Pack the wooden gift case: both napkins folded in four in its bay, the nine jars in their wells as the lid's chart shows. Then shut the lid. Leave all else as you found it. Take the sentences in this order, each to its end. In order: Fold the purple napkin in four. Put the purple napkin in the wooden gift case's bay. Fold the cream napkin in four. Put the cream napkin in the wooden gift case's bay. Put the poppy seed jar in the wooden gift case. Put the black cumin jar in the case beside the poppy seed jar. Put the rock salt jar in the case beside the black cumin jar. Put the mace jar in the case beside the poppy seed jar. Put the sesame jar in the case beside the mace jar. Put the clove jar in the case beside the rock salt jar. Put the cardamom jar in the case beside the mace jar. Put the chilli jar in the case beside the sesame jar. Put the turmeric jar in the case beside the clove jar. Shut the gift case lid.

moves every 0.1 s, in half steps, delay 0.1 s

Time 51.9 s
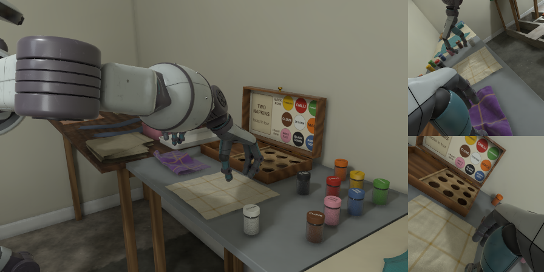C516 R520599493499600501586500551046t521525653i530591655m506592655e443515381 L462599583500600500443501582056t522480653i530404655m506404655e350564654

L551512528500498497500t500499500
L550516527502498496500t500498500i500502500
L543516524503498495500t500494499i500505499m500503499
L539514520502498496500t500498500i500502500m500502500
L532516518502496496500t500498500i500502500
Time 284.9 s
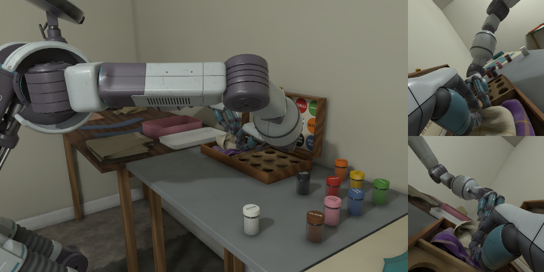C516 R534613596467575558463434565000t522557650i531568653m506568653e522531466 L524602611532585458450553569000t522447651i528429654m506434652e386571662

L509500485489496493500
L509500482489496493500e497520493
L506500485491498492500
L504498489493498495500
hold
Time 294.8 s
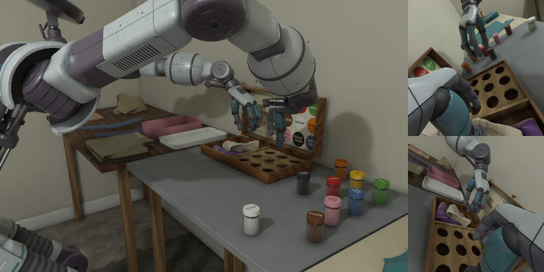C516 R557586537499597526496474597056t521520653i530596655m506597655e501486423 L536592596508600494431510572037t521470653i530413655m506413654e412532655

R506498482494506499500m500501500e492490493 L463472515491490492500
R508498481496508501500i500501500m500501500e492492493 L458472518491490492500
R509498482496508501500t500499500i500501500m500501500 L455474518491490492500
R509498485496506498500t500499500i500502500m500502500 L452472521491492492500
R506500488496506498500m500501500 L452476521492492493500
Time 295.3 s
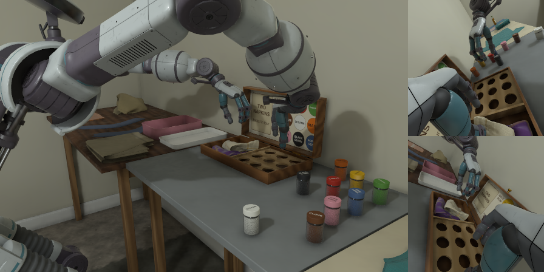C516 R559585532500598522502478598060t521518653i530598655m506598655e499483421 L526585600516598487426521564037t521471653i530413655m506413654e397530665

R504500492 L467486514
L488494504497498500500
hold
hold
hold
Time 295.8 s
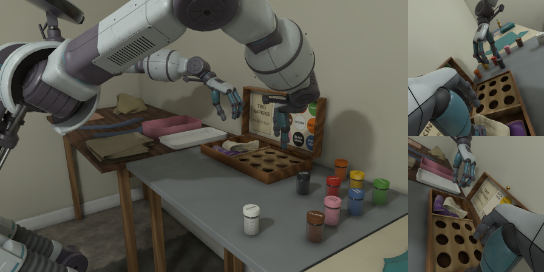C516 R560585530501598521504479598061t521517653i530599655m506599655e498481421 L521582602519597485425524561037t521471653i530413655m506413654e388530669

hold
R498498501 L498498501
R498498501 L498500501
hold
hold
hold
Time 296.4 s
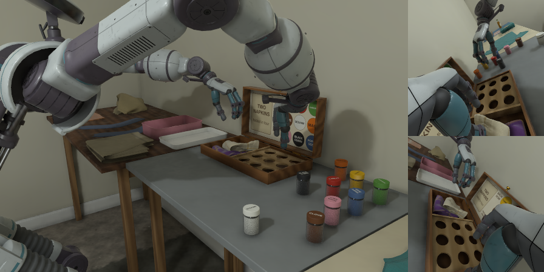C516 R560585531501598520504480598061t521517653i530599655m506599655e498481421 L521582602519597485425524561037t521471653i530413655m506413654e388530669

Lt501500500i500499500
Lt519494501i500487501m500494502
Lt550470491i503457496m500472505
Lt562445472i506427478m500431495
Lt543429453i507432468m501414475
Lt501429446i504458472m501440474
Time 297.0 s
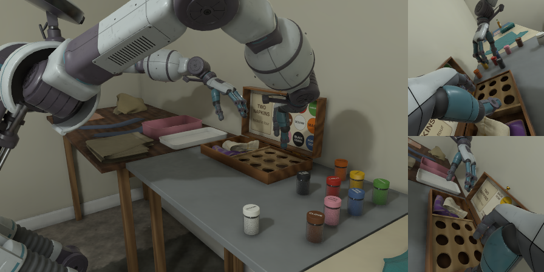C516 R560585531501598520504480598061t521517653i530599655m506599655e498481421 L521582602519597485425524561055t583431637i534352644m505360657e388530669

Li502484485
Lt488482486m500490490
Lt496500502i496512512m500503502
Lt498517512i489548532m499553523
Lt488534516i489588534m500610505
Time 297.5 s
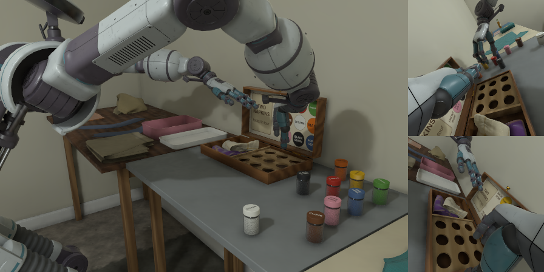C516 R560585531501598520504480598061t521517653i530599655m506599655e498481421 L521582602519597485425524561021t575380599i532343639m506333644e388530669

Lt474547509i495595516m502613457
Lt460553495i499561501m503566444
Lt470537494i500526496m502519464
Lt482520496
Lt492503494i501504499m500501493
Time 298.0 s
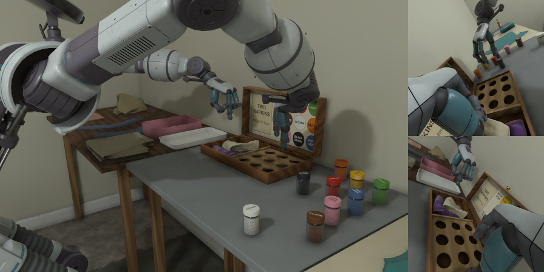C516 R560585531501598520504480598061t521517653i530599655m506599655e498481421 L521582602519597485425524561000t534444605i525434655m508446599e388530669

L503502503502500499500t498502498i500504499e500490500
L509516521507494499500t498501498i500504499m500500496
L519530539513486500500t498501498i500504499
L522538546516484500500
L524538545517484499500t499499498
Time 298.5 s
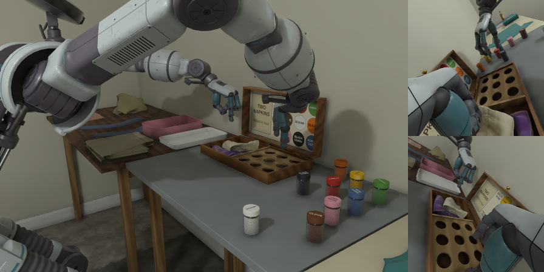C516 R560585531501598520504479598061t521517653i530599655m506599655e498481421 L523587608520598492421521558000t531446602i526439654m508446593e388527669

L521540539517484499500t499499498i500501500
L521540535517482499500e520472489
R500500500 L518538532517482499500e521472488
L517538527518482501500t500499499e523476487
L514540520518484501500i500501500e523484487
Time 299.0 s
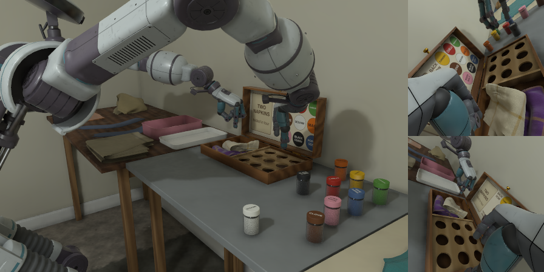C516 R560585531501598520504480598061t521517653i530599655m506599655e498481421 L528597619520598509413513548000t530446600i526440654m508446593e392522667

L514542514517484499500e527496486
L513542513512490498500i500501500e518506491
L510544510
L509542511
L506544508
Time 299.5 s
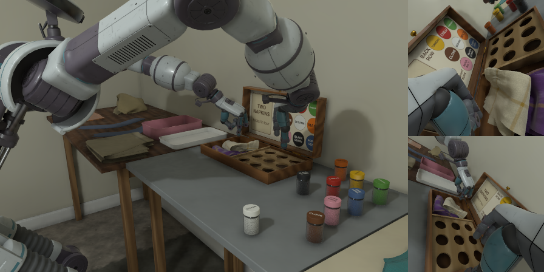C516 R560585531501598520504479598061t521517653i530599655m506599655e498481421 L532609623519596520409509541000t530445600i526441654m508446593e398524664

L505538506
L505532503
L504524502
L501520502
L500514500
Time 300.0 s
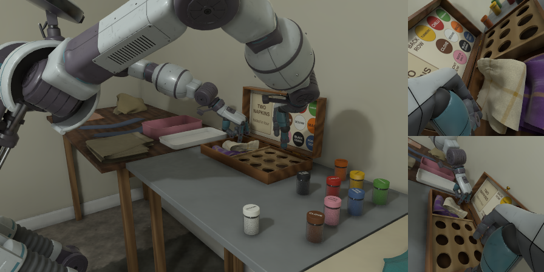C516 R560585531501598520504480598061t521517653i530599655m506599655e498481421 L533617624519596520409509541000t530445600i526441654m508446593e400529663

L500512500
hold
hold
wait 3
L502502499
hold
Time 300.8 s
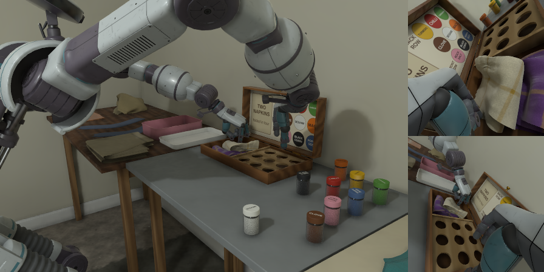C516 R560585531501598520504479598061t521517653i530599655m506599655e498481421 L533618624519596520409509541000t530445600i526441654m508446593e400530663

hold
hold
L506500498
L515500496e512494493
L518500493
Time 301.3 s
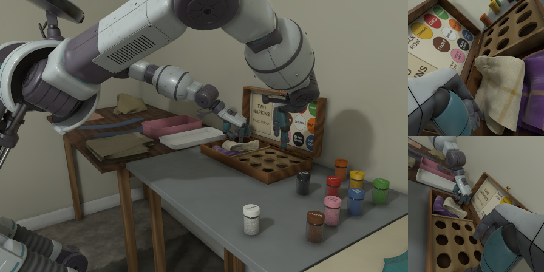C516 R560585531501598520504480598061t521517653i530599655m506599655e498481421 L534619624519596520409509541000t530445600i526441654m508446593e400530663

L516498495
L516496495
L515498496
L513500497
L510500497
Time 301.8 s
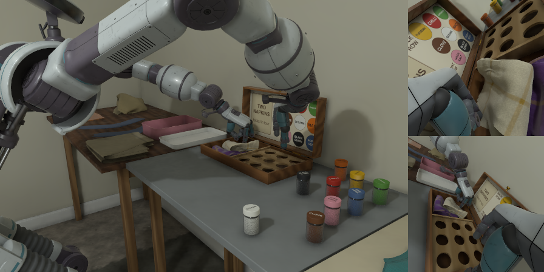C516 R560585531501598520504480598061t521517653i530599655m506599655e498481421 L538618622519596520409509541000t530445600i526441653m508446593e404530660

L509500495
L509500495
L507500497
L504500499
L503500500
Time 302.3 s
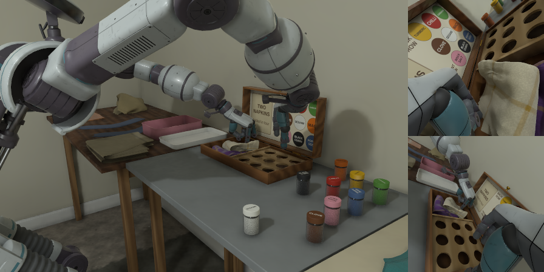C516 R560585531501598520504480598061t521517653i530599655m506599655e498481421 L541618621519596520409509541000t530445600i526441653m508446593e407530659

hold
L500496500
L500492500
L500484500
L499480498
L497476497e500478500
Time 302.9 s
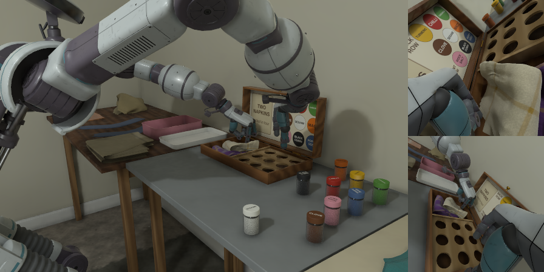C516 R560585531501598520504479598061t521517653i530599655m506599655e498481421 L541617621519596520409509541000t530445600i526441653m508446593e407530659

L497476493e500480500
R500500500 L496472485
L494472479
L493466475
L489464470
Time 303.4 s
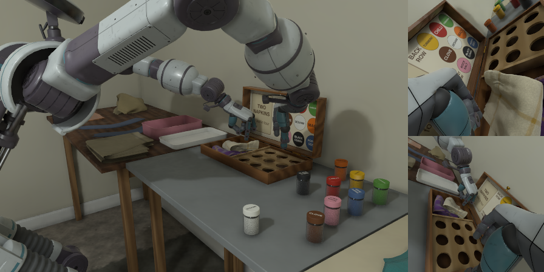C516 R560585531501598520504479598061t521517653i530599655m506599655e498481421 L540610619519596520409509541000t530445600i526441653m508446593e406525659

L489460465
L489458460e502468496
L488456456
L488456456
L492472471
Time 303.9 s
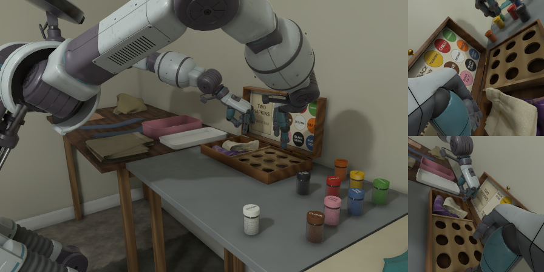C516 R560585531501598520504479598061t521517653i530599655m506599655e498481421 L537599609519596521409509541000t530445600i526441653m508446593e405519659

hold
hold
hold
hold
hold
